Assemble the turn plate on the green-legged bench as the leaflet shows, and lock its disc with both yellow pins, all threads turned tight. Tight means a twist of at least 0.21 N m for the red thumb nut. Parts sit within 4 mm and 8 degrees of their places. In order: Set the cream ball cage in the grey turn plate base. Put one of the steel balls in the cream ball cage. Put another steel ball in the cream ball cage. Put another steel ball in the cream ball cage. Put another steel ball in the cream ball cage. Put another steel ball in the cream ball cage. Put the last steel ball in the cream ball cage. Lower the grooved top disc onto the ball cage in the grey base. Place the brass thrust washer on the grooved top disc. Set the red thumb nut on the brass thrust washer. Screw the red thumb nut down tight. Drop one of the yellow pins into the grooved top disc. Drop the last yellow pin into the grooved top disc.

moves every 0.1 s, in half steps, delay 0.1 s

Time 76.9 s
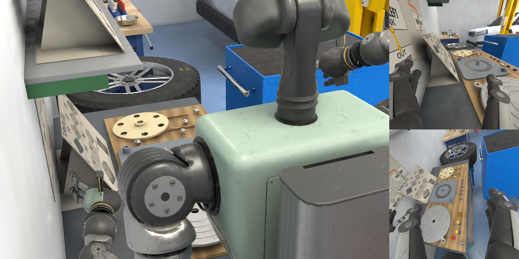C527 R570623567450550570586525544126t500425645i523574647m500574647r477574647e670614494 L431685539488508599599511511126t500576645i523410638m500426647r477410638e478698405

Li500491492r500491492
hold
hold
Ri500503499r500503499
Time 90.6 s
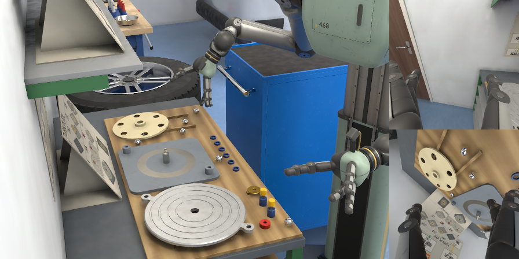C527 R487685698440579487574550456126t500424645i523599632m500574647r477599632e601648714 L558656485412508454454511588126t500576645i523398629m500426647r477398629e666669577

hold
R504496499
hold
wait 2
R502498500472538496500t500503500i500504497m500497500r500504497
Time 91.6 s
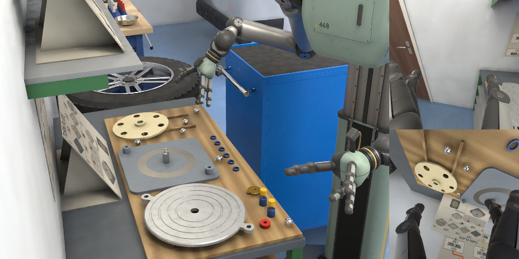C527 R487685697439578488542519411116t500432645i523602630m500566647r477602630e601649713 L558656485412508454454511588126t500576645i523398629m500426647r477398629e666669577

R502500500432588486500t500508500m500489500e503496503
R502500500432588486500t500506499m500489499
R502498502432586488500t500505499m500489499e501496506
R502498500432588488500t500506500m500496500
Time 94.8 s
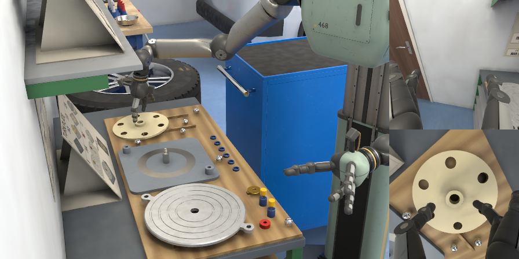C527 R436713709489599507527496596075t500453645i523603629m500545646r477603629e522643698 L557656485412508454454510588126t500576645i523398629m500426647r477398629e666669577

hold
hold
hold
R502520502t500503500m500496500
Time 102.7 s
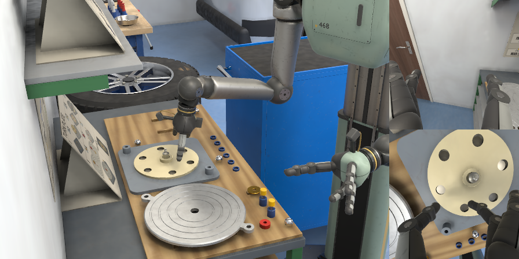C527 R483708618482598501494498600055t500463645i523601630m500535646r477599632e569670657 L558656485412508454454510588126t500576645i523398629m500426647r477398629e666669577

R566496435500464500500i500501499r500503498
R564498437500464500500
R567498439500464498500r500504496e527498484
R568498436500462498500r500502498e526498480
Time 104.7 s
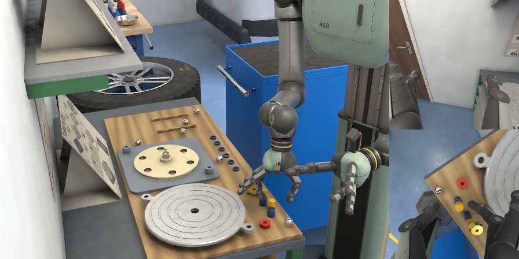C527 R554710547495599486401496513055t500463645i523602629m500535646r477603629e574668640 L558656485412508454454510588126t500576645i523398629m500426647r477398629e666669577

R534540468500480500500e477498489
R516538486e483500497
R504522499498498498500e492500502
hold
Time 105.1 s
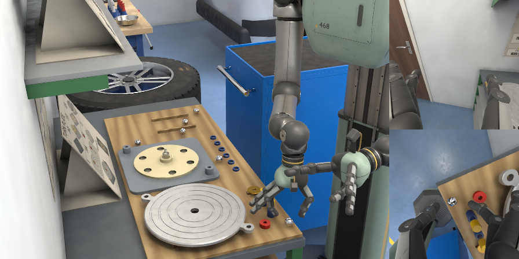C527 R559718543496599486400496503055t500463645i523602629m500535646r477603629e570668639 L558656485412508454454510588126t500576645i523398629m500426647r477398629e666669577

hold
hold
hold
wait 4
R503514503t500504500m500497501
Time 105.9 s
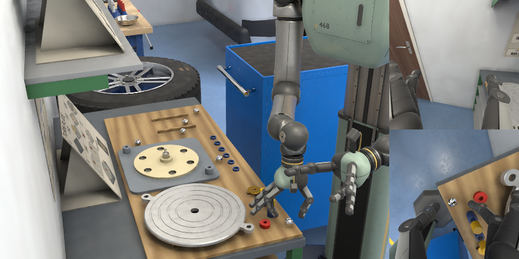C527 R559717543496599485400497503055t500463645i523602629m500535646r477603629e570668639 L558656485412508454454510588126t500576645i523398629m500426647r477398629e666669577

R505528505t500507500m500493501
R503528505t500510500m500490500
R501520504t500512500m500489500
R500512502t500513500m500488500
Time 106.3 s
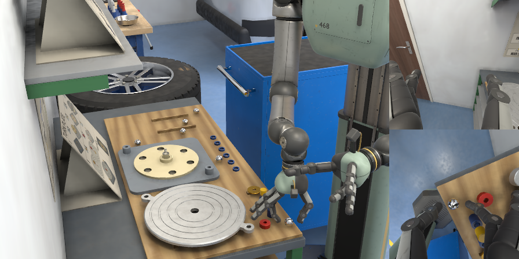C527 R560723543496599485400497503038t500471645i523602629m500527647r477603629e568668640 L558656485412508454454510588126t500576645i523398629m500426647r477398629e666669577

R500504502t500513500m500488500
Rt500503499m500495499
Rt500508497i500497502m500488496r500496503
Rt500512495i500495504m500481492r500494505
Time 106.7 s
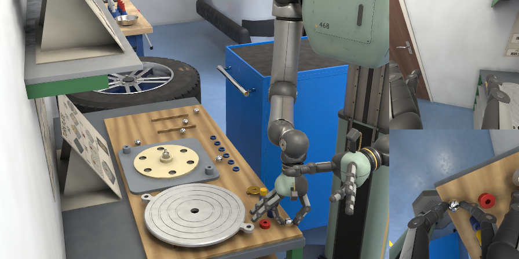C527 R560724543496599485400497503022t500479645i523602629m500519647r477602630e567668640 L558656485412508454454510588126t500576645i523398629m500426647r477398629e666669577

Rt500516494i500494505m500477490r500494505
Ri500494505m500479491r500494505
Ri500494505m500479491r500494505
Ri500493505r500493505
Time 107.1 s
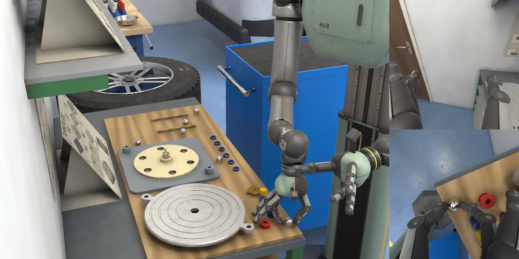C527 R560724543496599485400497503020t500480644i523595635m500517646r477595636e567668640 L558656485412508454454510588126t500576645i523398629m500426647r477398629e666669577

R498494502i500493504r500493504
R498478502i500493504r500493504
R497458505500502500500i500493504r500493504
R481440514496506501500i500494503r500493504
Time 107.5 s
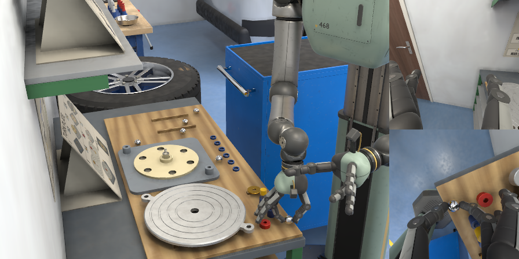C527 R559721543496599485400497504020t500480644i523588639m500517646r477587640e568668640 L558656485412508454454510588126t500576645i523398629m500426647r477398629e666669577

R458432525495512503500i500495503r500493504
R434442537491518506500i500495503r500494503
R417460544489522506500
R408478550489524506500i500495503r500497501
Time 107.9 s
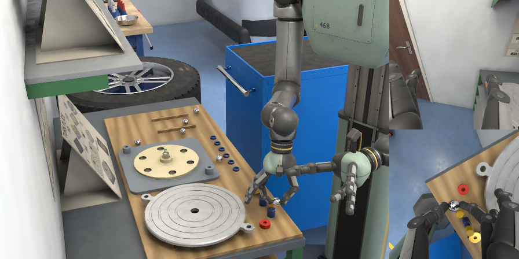C527 R549709549492598480401495514020t500480644i523582643m500517646r477580644e571669644 L558656485412507454454510588126t500576645i523398629m500426647r477398629e666669577

R405486551487526507500
R405494551487526507500
R405496551487524507500
R409498552487522507500
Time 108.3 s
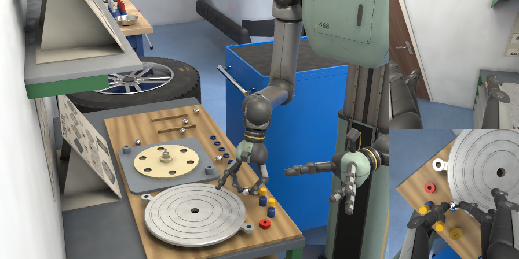C527 R525706560482595473407493535020t500480644i523578645m500517646r477578645e568670657 L558656485412508454454510588126t500576645i523398629m500426647r477398629e666669577

R407498555485522507500
R410500558487518507500
R412498558487514507500e503500524
R415498561487512507500e508500517
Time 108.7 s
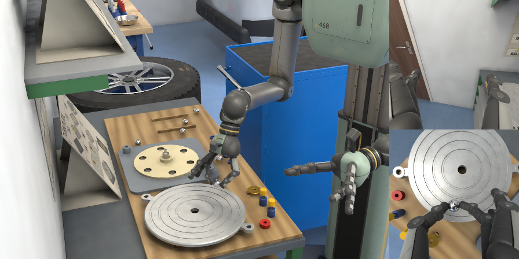C527 R505706572474591467413493548020t500480644i523578645m500517646r477578645e569670663 L558656485412508454454510588126t500576645i523398629m500426647r477398629e666669577

R415500563487510507500e515500505
R418502567487508507500e520502490
R418500567487504507500e512502479
R417500573487502507500e500500471
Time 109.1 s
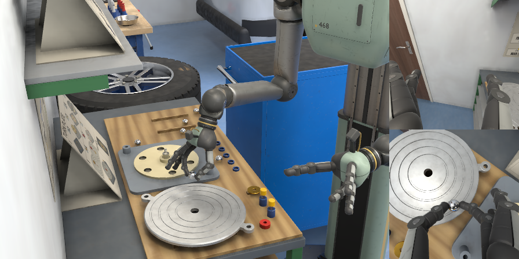C527 R486707586468586460416494554020t500480644i523578645m500517646r477578645e573671661 L558656485412508454454510588126t500576645i523398629m500426647r477398629e666669577

R421500572487498507500e482498473
R424502576487496507500e463498488
R423502578487496507500e446496505
R423506578487494507500e438492524
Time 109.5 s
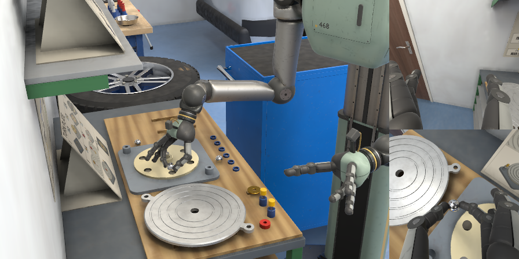C527 R469708601465580451415495552020t500480644i523578645m500517646r477578645e566670659 L558656485412508454454510588126t500576645i523398629m500426647r477398629e666669577

R426510575487494507500
R431520570487496505500
R439530560489496504500
R461536539
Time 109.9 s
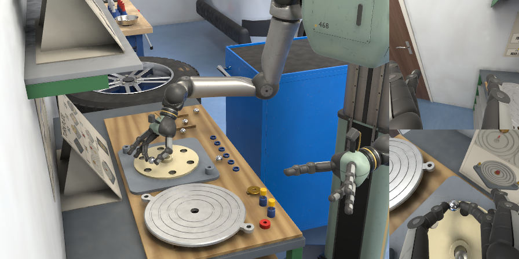C527 R454713616464573442413497549020t500480644i523578645m500517646r477578645e553668666 L557656485412508454454511588126t500576645i523398629m500426647r477398629e666669577

R483534518498500502500
R499522504
R504506501500500502500 L504498499
hold
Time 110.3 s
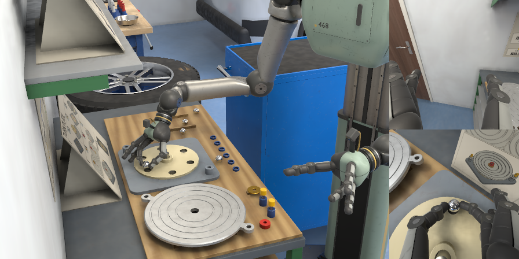C527 R451718618464572441413496549020t500480644i523578645m500517646r477578645e552667668 L557656485412508454454510588126t500576645i523398629m500426647r477398629e666669577

hold
hold
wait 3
R503496497
hold
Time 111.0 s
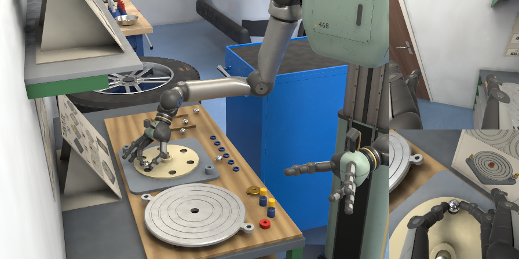C527 R451718618464572441413496549020t500480644i523578645m500517646r477578645e552667668 L557656485412508454454510588126t500576645i523398629m500426647r477398629e666669577

hold
hold
Re495498513
Re490494541
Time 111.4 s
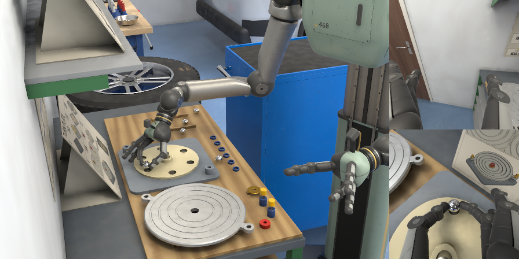C527 R452718618464572441413496549020t500480644i523578645m500517646r477578645e552667669 L557656485412508454454510588126t500576645i523398629m500426647r477398629e666669577

R501496504e486488560
Re483484565
R500498502e479480566
Re477476562
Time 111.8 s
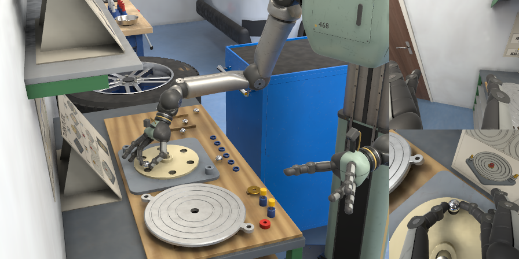C527 R451718618464572441413496549020t500480644i523578645m500517646r477578645e549664682 L557656485412508454454511588126t500576645i523398629m500426647r477398629e666669577

R502496500e476474558
R504500501t500507497m500489496e479476547
R507508503t500501500m500499500e490486529
R507510503t500499500m500501500e497494513
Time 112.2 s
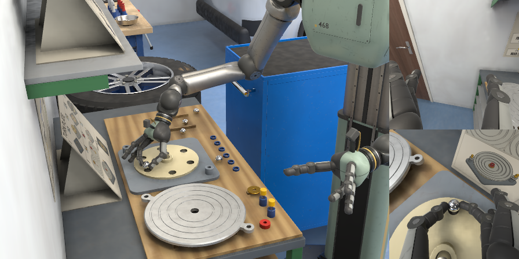C527 R452719618464572441413496549021t500480645i523578645m500518646r477578645e546660693 L557656485412508454454511588126t500576645i523398629m500426647r477398629e666669577

hold
Rt500499500m500500499
Rt500499500m500500499
Rt500495500i500502499m500505500r500502499
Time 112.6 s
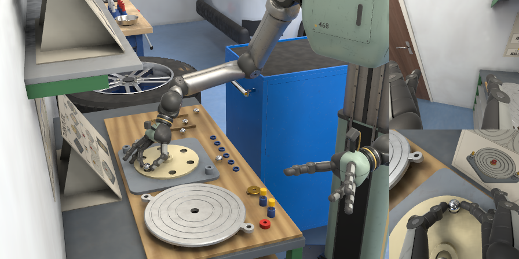C527 R452720618464572441413496549023t500478645i523578645m500519646r477578645e546659693 L557656485412508454454511588126t500576645i523398629m500426647r477398629e666669577

Rt500491500i500513493m500509500r500512494
R504488501i500517490r500514492
R504470501i500517489m500506500r500514492
R522458506500504500500i500513491r500513491
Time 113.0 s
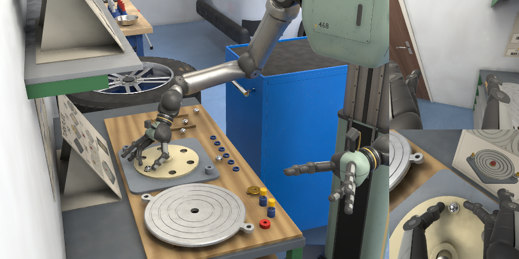C527 R452717618464572441413496549039t500471645i523592637m500528646r477590638e546659694 L557656485412508454454511588126t500576645i523398629m500426647r477398629e666669577

R552454515498510500500i500510493r500510492
R582464521498516500500r500509493
R598476526498520502500i500503497
R604488527497522503500
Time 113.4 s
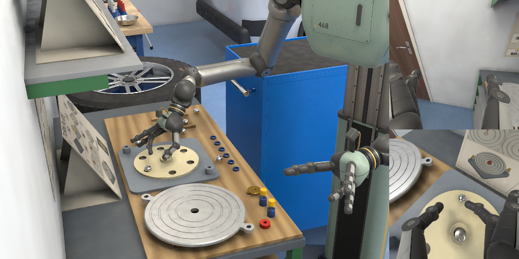C527 R467709623457572445419496558042t500469645i523600631m500529646r477602630e564661700 L557656485412508454454511588126t500576645i523398629m500426647r477398629e666669577

R602496527497522503500i500503497
R602502529498524502500
R602504529498524502500
R602504529496522501500
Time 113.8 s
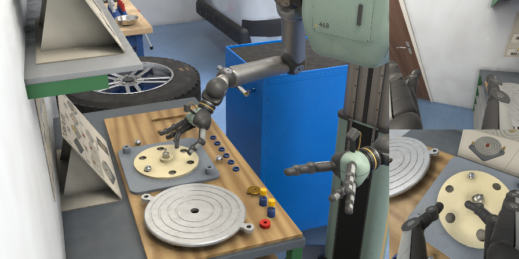C527 R489709629447570452430496572042t500469645i523600631m500529646r477603629e595659701 L557656485412508454454510588126t500576645i523398629m500426647r477398629e666669577

R602508529496522501500e639454480
R596516527498520502500
R589526526498520502500
R570532522498516502500
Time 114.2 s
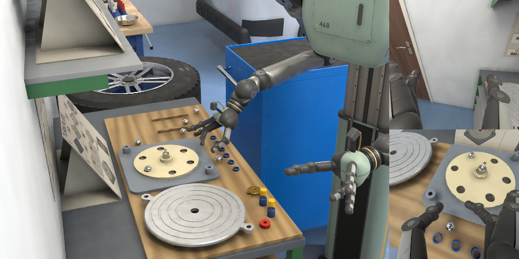C527 R509712635439568460443497582042t500469645i523600631m500529646r477603629e623648695 L558656485412507454454510588126t500576645i523398629m500426647r477398629e665669577

R539534510498508502500
R515530505500504500500
hold
hold
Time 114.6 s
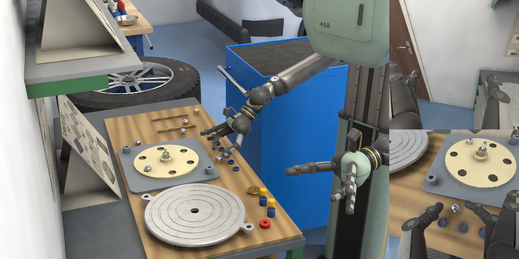C527 R515718637437568462446497584042t500469645i523600631m500529646r477603629e628646691 L558656485412508454454510588126t500576645i523398629m500426647r477398629e666669577

R500500500
hold
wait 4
R498500502
hold
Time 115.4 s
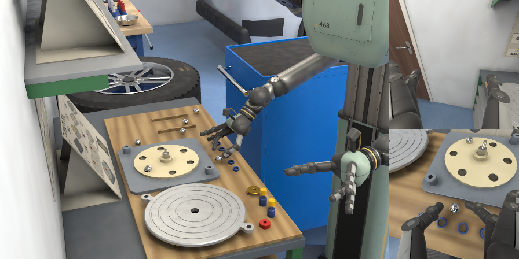C527 R514718637437568462446497584042t500469645i523600631m500529646r477603629e628646691 L558656485412508454454510588126t500576645i523398629m500426647r477398629e666669577

hold
hold
R500516502t500503500i500502498m500497500
R500532502t500507500m500494500
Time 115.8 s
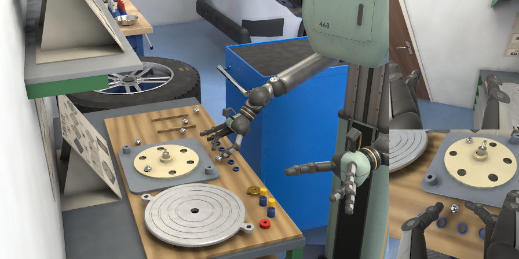C527 R514719637437568462446497584041t500470645i523600631m500528646r477603629e628646691 L558656485412508454454510588126t500576645i523398629m500426647r477398629e666669577

R500534502t500510500m500490500
R500526500t500512500m500489500
R500514500t500501500m500499500
Rt500506498i500502499m500492497r500498501
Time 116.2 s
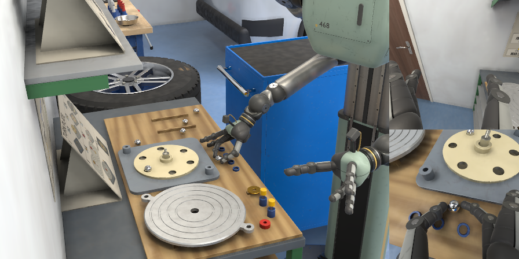C527 R514725637437568462446497584023t500479645i523600632m500520646r477603629e626648690 L558656485412508454454510588126t500576645i523398629m500426647r477398629e666669577

Rt500510496i500499501m500484494r500495504
Rt500516494i500495504m500477491r500494505
Ri500494505m500480492r500494505
Ri500493505r500494505
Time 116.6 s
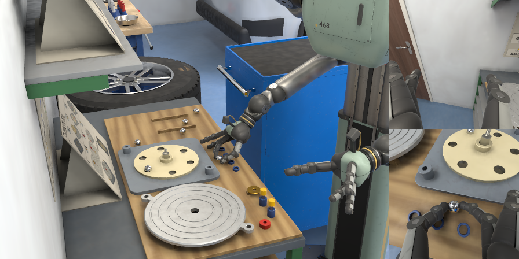C527 R514725637437568462446497584020t500480644i523596635m500517645r477598633e626648690 L558656485412508454454510588126t500576645i523398629m500426647r477398629e666669577

Ri500494505r500494505
R500496500i500495504r500493505
R500482500i500494504
R496464501i500496503r500494504
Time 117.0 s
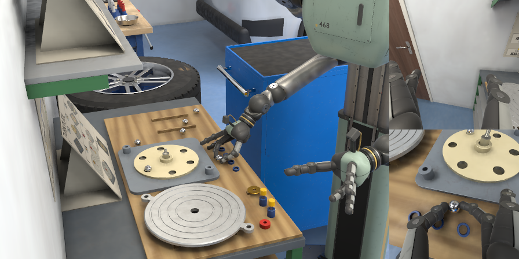C527 R514723637437568463446497584020t500480644i523590639m500517645r477591638e627647690 L558656485412508454454510588126t500576645i523398629m500426647r477398629e666669577

R474446502498504500500i500499501r500494504
R449436501498508500500
R424444500498512502500
R411458503500514502500
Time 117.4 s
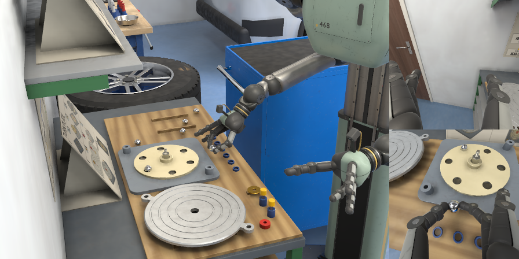C527 R504712637435567465451497587020t500480644i523587641m500517645r477586642e623651690 L558656485412507454454510588126t500576645i523398629m500426647r477398629e666669577

R404470502500516502500
R400476501500516502500
R400482501500516502500
R400484503499516504500
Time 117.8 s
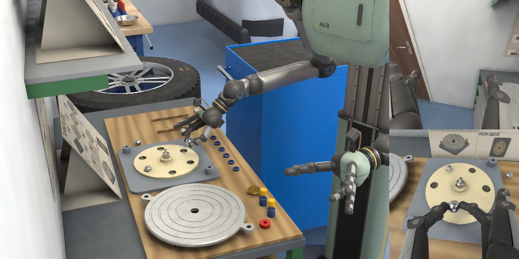C527 R483707637431567473461497592020t500480644i523588641m500517645r477585642e607661684 L558656485412508454454510588126t500576645i523398629m500426647r477398629e666669577

R400488503499516504500
R402492502500516502500e414532469
R400500503500516502500e410526470
R406512502500516502500e418518469
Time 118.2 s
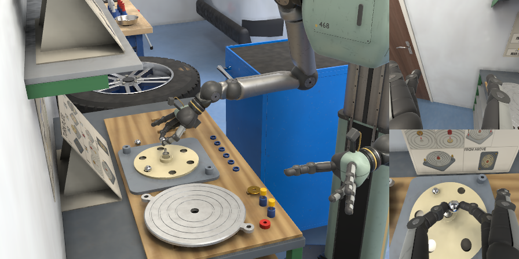C527 R460706638427565481472496596020t500480644i523588641m500517645r477585642e588668677 L557656485412508454454510588126t500576645i523398629m500426647r477398629e666669577

R421530503500514502500e430512470
R439548503500512502500e444508475
R467550501e466504485
R490540500
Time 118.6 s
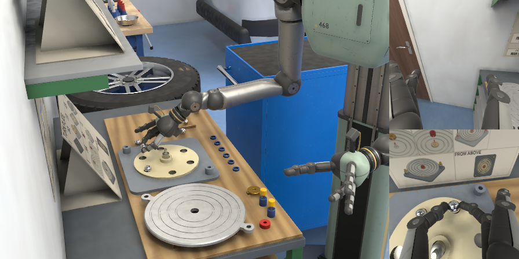C527 R447714638425565487480496598020t500480644i523588641m500517645r477585642e577670673 L557656485412508454454510588126t500576645i523398629m500426647r477398629e666669577

R502520502
hold
hold
hold
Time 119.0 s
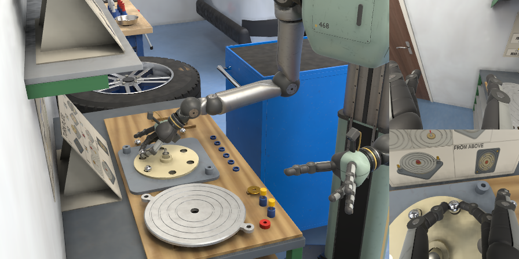C527 R446718638425565488480496598020t500480644i523588641m500517645r477585642e576670672 L557656485412508454454510588126t500576645i523398629m500426647r477398629e666669577

hold
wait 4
R500504502t500507498i500501500m500490497
R501510504t500499500m500499500
R501508504m500501500
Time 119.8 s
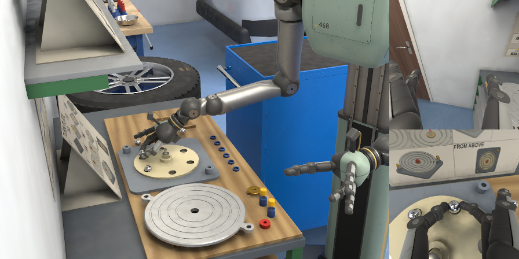C527 R446719638425565488480496598021t500480644i523587641m500518646r477585642e576670672 L557656485412508454454510588126t500576645i523398629m500426647r477398629e666669577

Rt500499500
Ri500499501
Rt500499500i500500501m500501500
Rt500495500i500501499m500505500r500502499
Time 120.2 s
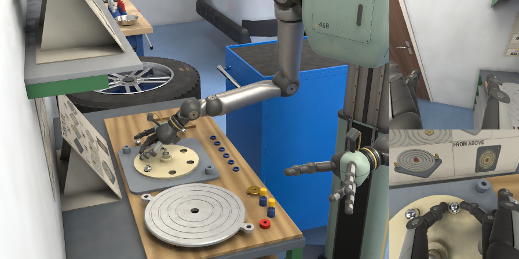C527 R446720639425565488480496598023t500478644i523588641m500519646r477585642e576670672 L557656485412508454454510588126t500576645i523398629m500426647r477398629e666669577

R502494502t500492500i500508494m500509500r500509494
R502480502t500492500i500506496m500508500
R505464505498504500500i500513490m500506501r500512491
R520456524500514500500
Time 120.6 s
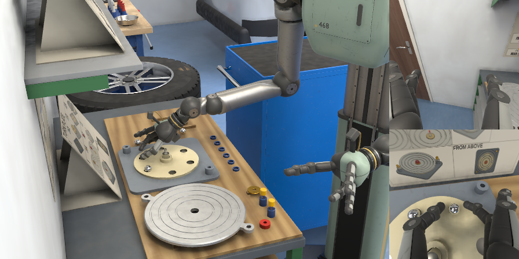C527 R447716639425565488481496598039t500471645i523592638m500527646r477593637e576670672 L557656485412508454454510588126t500576645i523398629m500426647r477398629e666669577

R535454548500524502500i500506495r500507494
R546470560500530502500i500505496r500504496e544496505
R549482567500534502500r500504496
R548492570502536502500r500503498
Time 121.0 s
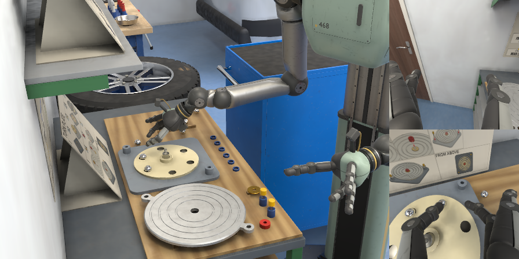C527 R455709651423564504502496600041t500470645i523597634m500529647r477597634e586669672 L558656485412507454454510588126t500576645i523398629m500426647r477398629e666669577

R547498568503536503500i500504496r500502498
R547500568503536503500i500504496r500504496
R548502572502536502500r500504497
R548500572500536502500i500503498e521498481
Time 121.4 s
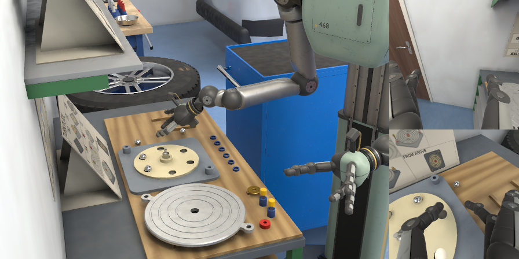C527 R465709667426563525528495596041t500470645i523599633m500529647r477601631e593668668 L557656485412508454454510588126t500576645i523398629m500426647r477398629e666669577

R547502568500536502500e517498482
R546506570502536502500i500504496
R546510570502536502500
R544520564502534502500i500502498e504500489
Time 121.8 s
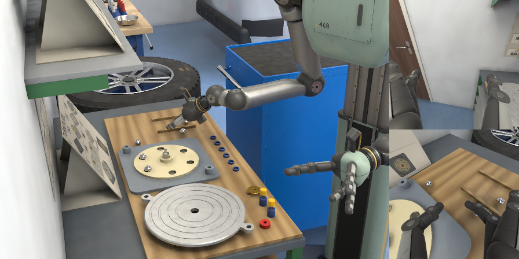C527 R475710682434561544552495585042t500470645i523602630m500529647r477603629e597668664 L558656485412508454454510588126t500576645i523398629m500426647r477398629e666669577

R539528559500532502500e495500513
R525534542500522502500e492500518
R513532522e493500508
R506520507500504500500e496502501
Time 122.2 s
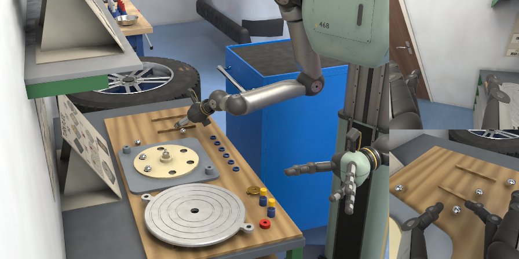C527 R481717691442561554565495576042t500470645i523603629m500529647r477603629e596668667 L558656485412508454454511588126t500576645i523398629m500426647r477398629e666669577

R502506502e496502499
R500500500
hold
hold
